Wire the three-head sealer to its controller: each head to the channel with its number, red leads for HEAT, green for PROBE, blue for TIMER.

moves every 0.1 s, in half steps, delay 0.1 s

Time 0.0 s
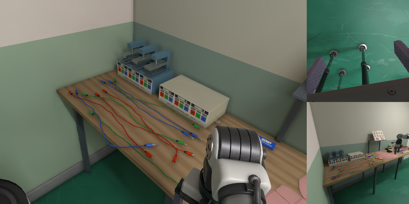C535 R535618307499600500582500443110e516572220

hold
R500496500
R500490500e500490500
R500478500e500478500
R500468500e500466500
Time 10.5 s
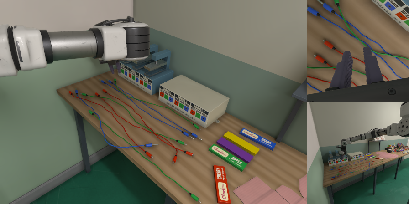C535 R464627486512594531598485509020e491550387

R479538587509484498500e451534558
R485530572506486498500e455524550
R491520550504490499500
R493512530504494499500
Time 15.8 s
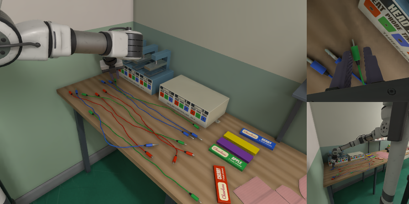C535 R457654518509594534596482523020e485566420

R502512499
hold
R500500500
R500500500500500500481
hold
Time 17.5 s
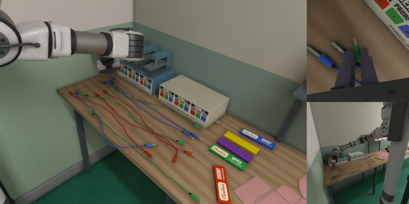C535 R453652514510594534596482521010e486566419

R435456461498518504500e502482503
R423454458499522506500e498488507
R418452455501524504500e493488513
R416450453501524504500e488492517
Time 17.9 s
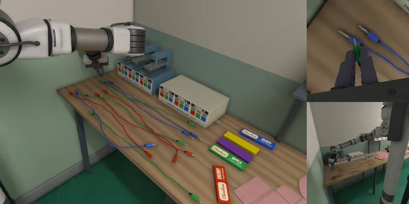C535 R439642506512594533599485508010e487562419

R416450453501526504500e483494521
R415450455501526504500e476492528
R419452456501524504500e475492529
R435460461501522504500
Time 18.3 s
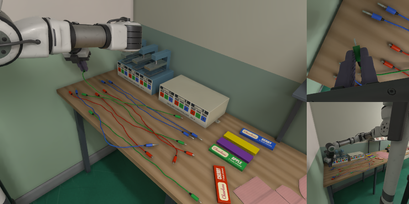C535 R420631496515594532599488489010e484560424

R458472472501520504500
R495488486501518504500
R531502501501518504500
R568516513501522504500
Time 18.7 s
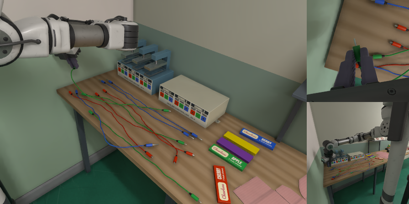C535 R414626491517594530597491476010e481560427

R590524519502524503500e534508462
R601528521502526503500e536506458
R605526522502526503500e531508458
R607528521502526503500e527512459
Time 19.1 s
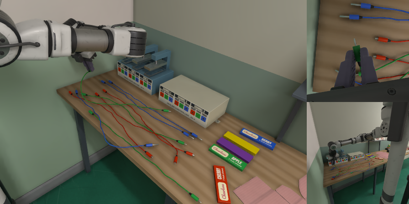C535 R434631495519594528590494457010e488562419

R607528521504526502500e522514463
R605528522504526502500e518514468
R603528522504524502500e515514471
R596526520504524502500e510512477
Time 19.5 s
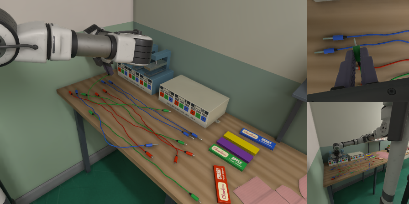C535 R457637500523594526580497440010e493565411

R585524518504522502500e506508485
R563528517503514500500
R542532516503508500500
R525530513
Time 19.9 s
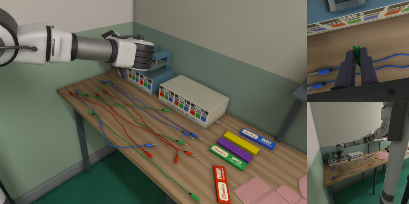C535 R473643504525594525572500430010e494568408

R514524509
R506514505500500500500
hold
R498500501
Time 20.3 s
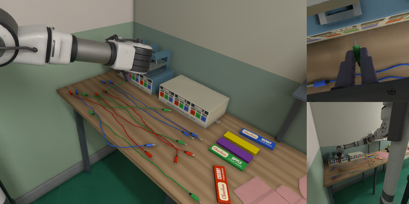C535 R476647505525594525571500429010e492571408

hold
hold
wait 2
R502498503
R505498506
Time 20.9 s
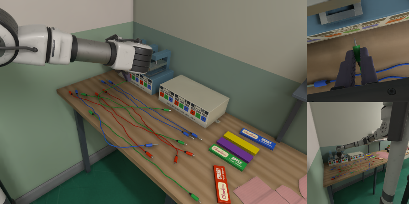C535 R476647505525594525571500430010e492571409

R506498508
R508500507
R508500507
R506500508
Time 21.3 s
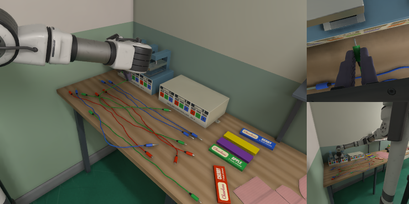C535 R477647507525594525571500429010e492571409

R506500508
R508500507
R509500508
R510500510502500499500
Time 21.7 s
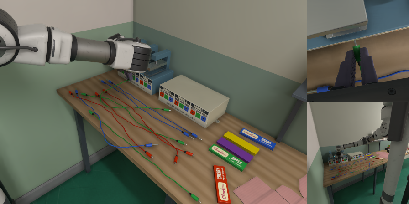C535 R478647508525594525571500430010e491571410

R511500511503500498500
R513500513
R515500513505500496500
R518500517
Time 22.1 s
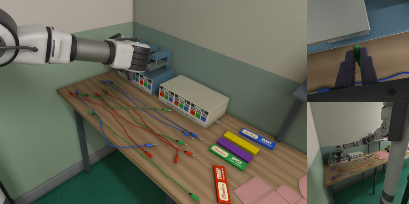C535 R479647509524594525571500430010e491571411

R519500518
R519500518505500496500
hold
hold
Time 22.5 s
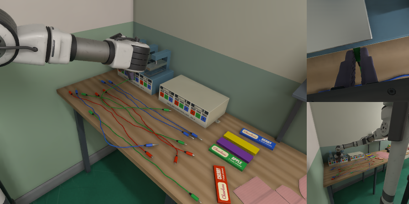C535 R480647510525594525571500430010e490571411

R506500505503500498500e503492500
R500500497502500499500
R498500497
hold
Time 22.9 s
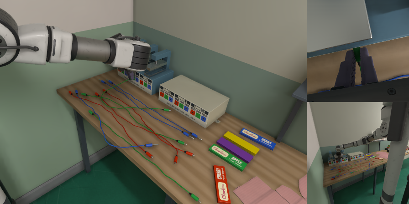C535 R480647510525593525571500430010e491570411

hold
R500498500
hold
hold
hold
R500500500
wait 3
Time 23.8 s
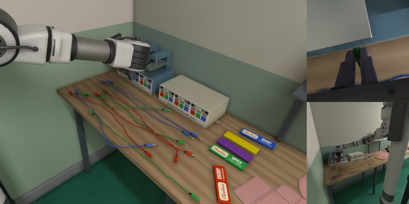C535 R480647510525593525571500430010e491570411

R500500500500500500510
R500500500500500500507
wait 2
R499498498
R495488494
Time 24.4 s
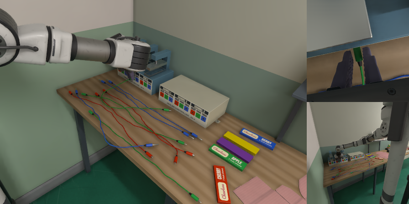C535 R480647510525593525571500430017e491570411

R493476488500502500500
R496466478501504502500
R503464468501510502500
R518476451502518503500e527490459
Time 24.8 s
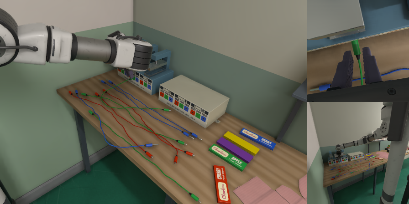C535 R479643507525593525570500429017e493569409

R530490437502524503500e530498444
R541498426504530505500e530506434
R550500421505536506500e528510425
R560500424505538504500e524510423
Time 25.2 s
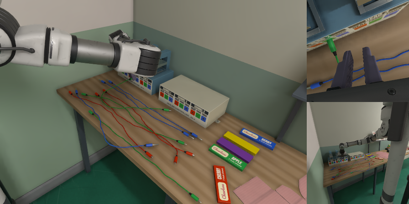C535 R484639494527593523557504418017e499568397

R566502429505536504500e520510427
R568502435505536504500e516506432
R571504435507536502500e512510433
R573508437506536501500e507512437
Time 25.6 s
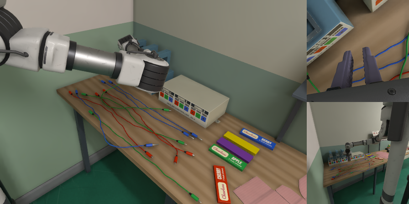C535 R496639481530593520535509407017e504570381

R574512438506536501500e502514440
R575516440506536501500e500514444
R570520444506534501500e498514448
R559518452506530501500e497514460
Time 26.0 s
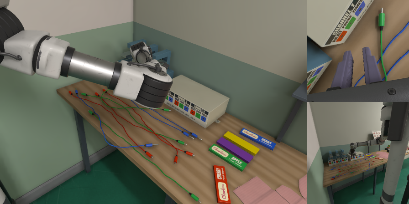C535 R514642466534593515506514401017e504573368

R548514463504524499500e497510470
R533510474503516500500
R519508485502508499500
R508504494
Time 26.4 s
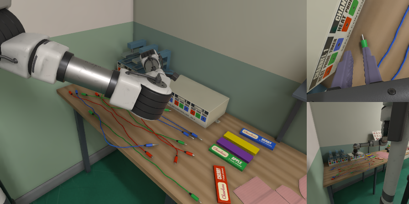C535 R524645457536593512488517402017e504575361

hold
hold
R498500501500500500503
R498506501498500501500
R498514501
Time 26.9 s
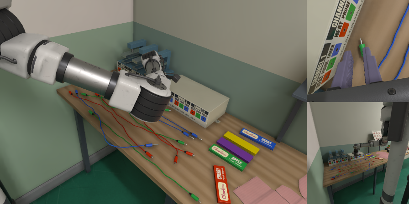C535 R525646456537592512487518402017e504576360

R500526500496498501500
R500532500494498499500
R500532503
R498530501497498500500e497506510
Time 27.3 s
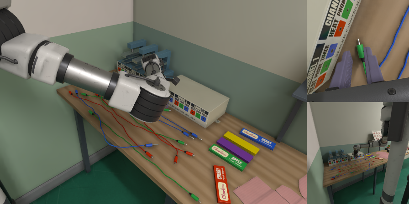C535 R525650457536593510488515402020e503578362

R500526500e498504507
R502518499500500500500e498504504
R500510500
hold
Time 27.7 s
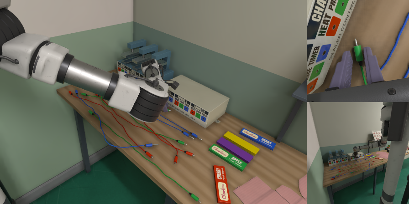C535 R525656457536593509488514402020e502579364

hold
R500500500500500500480
hold
hold
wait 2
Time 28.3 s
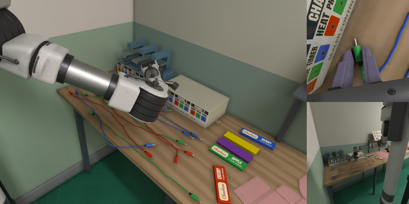C535 R525656457536593509488514402016e502579364

hold
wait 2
R500488500
R500474500
R500462497500494500500
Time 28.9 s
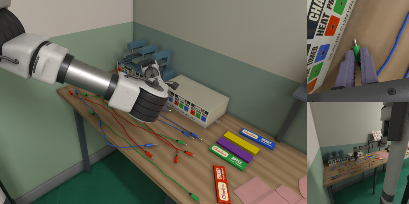C535 R525655457536593509488514402010e502579364

R504456495498488501500
R507460490496478501500
R509470486494470499500e512466476
R511476484494466499500e511464471
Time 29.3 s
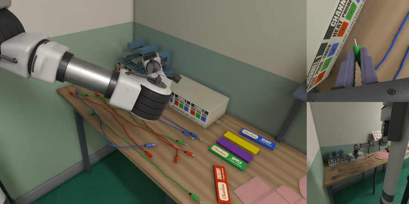C535 R526648456535593510494513401010e504575361

R511476484494464499500e508468471
R511478484494464499500e507470472
R511484484494464499500e505472474
R509488483494464499500e503476475
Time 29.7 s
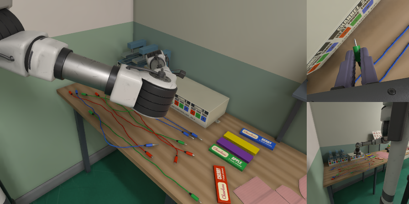C535 R528642452532593516523508403010e506568355

R509492483496464498500e502478473
R509498483495464496500
R511502484495464496500
R511504484495464496500
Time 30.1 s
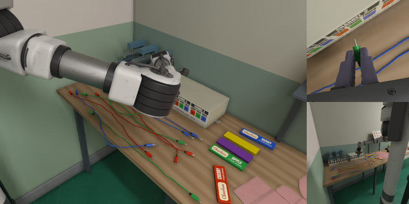C535 R530640448529593521549504413010e506563349

R511508484496466498500
R512516493498474497500
R513526500499484498500
R512530506499492498500e501508514
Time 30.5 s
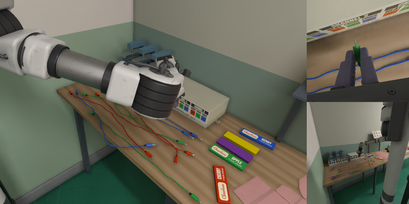C535 R532642446525594524567501426010e506561345

R510526507
R505514504
hold
R498500501
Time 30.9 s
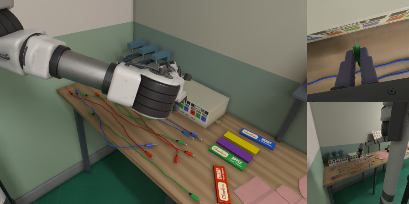C535 R535647447525594525571500429010e506563348

hold
R500500500500498500500
R500500500
R503500500
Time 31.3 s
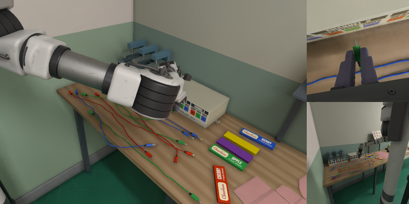C535 R534647447525593525571500430010e506563348

R505498504
R506498505
R508498507
R508500507
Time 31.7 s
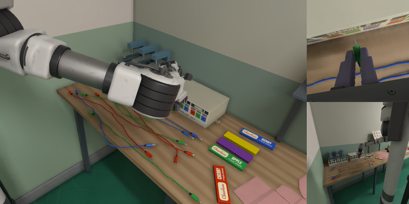C535 R535647448525594525571500430010e506563348

R508500507
R507500510
R507500510
R508500507
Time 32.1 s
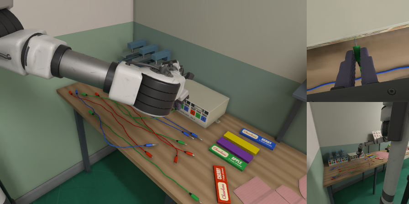C535 R537647450525593525571500430010e506563350

R509500508
R510500510502500499500
R511500511
R513500510503500498500
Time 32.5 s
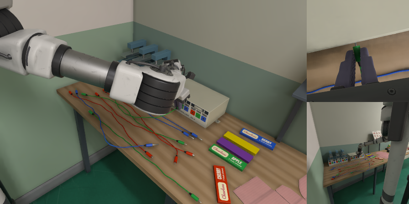C535 R538647451524594525571500430010e507564352

R515500513504500495500
R518500517
R519500518506500495500
R518500517
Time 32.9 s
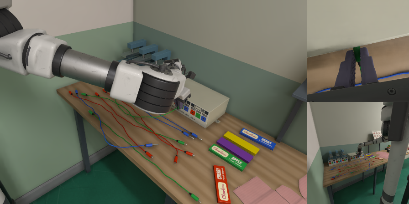C535 R539647451525594525571500430010e507564353

hold
hold
R508500507502500496500e501494502
R502500499500500497500e501492494
R499500498502500499500e501496494
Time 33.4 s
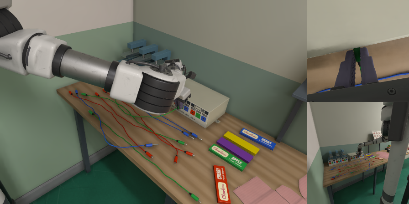C535 R539647452525594525571500430010e507564353

R499500498
hold
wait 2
R499500498500500500510
R499500498500500500507
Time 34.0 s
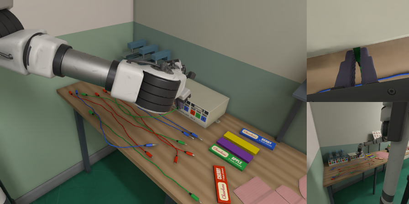C535 R539647452525593526571500430010e507563353

hold
hold
hold
hold
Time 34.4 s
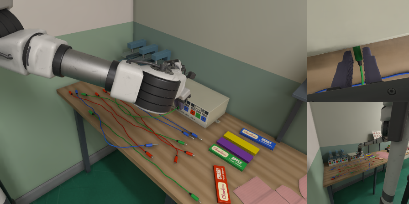C535 R539647451525593526571500430017e507563352

R499494498
R496482495
R489472496500498500506
R477464500500494500500
R463468511500486500500
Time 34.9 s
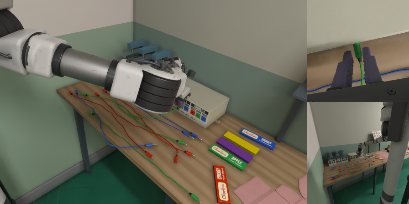C535 R538645451525593526571500430017e507562351

R451482528498478501500e504484512
R440496541498470501500e504494525
R431500548500466500500e503498528
R425500550500464500500e504498535
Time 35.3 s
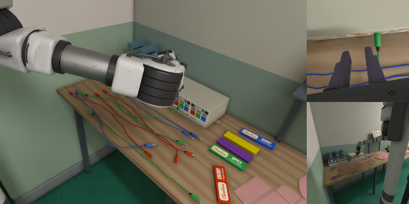C535 R528639456520594529581500442023e508559352

R425500553500462500500e504498538
R425500553500462500500e502500542
R425500550500464500500e500504543
R425500550500464500500e500502546
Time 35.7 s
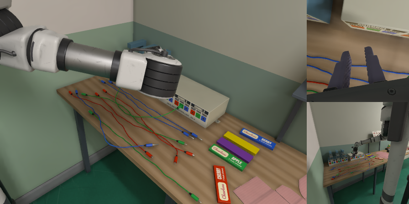C535 R512639467512594533594500466023e508559360

R425500550500462500500e499498551
R425498550500462500500
R425500550500462500500
R425500550500464500500
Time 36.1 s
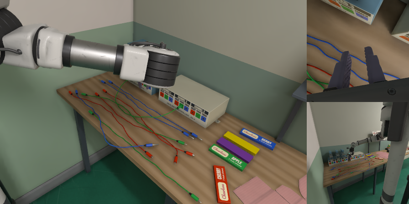C535 R498639476504594535600500490023e508559371

R425500550500464500500e489502559
R424502548500462500500e488498560
R424504548500462500500e483506563
R424506548500464500500e480510563
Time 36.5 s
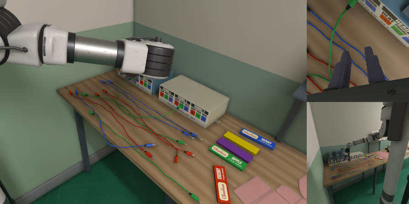C535 R479639488493594534598500522023e506559384

R424508548500464500500e476512564
R427510549500464500500e473510563
R427512549500464500500e469512564
R425514547500462500500e464516565
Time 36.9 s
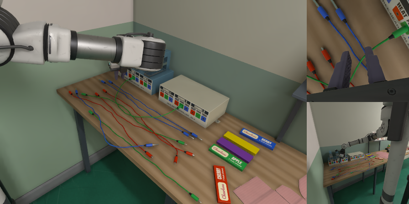C535 R465641497485594531590500544023e501562398

R426514544500462500500e460516563
R433514541500468500500e459516559
R445512537501474502500e464514548
R458510527501480502500e471510538
